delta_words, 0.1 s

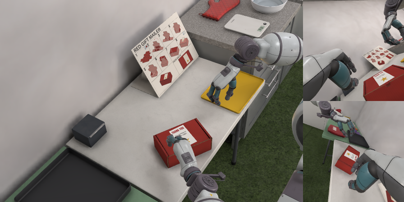R 227 1143 1174, 0 100 0, -91 -1 -42, 30, tips 21 33 153, 30 84 154, 6 84 155. L 5 1154 917, -32 64 70, 27 77 -58, 22, tips 21 -37 153, 30 -79 154, 6 -79 154. Base. Camera 1338, -6 69 72, 100 8 0

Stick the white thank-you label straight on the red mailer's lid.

done
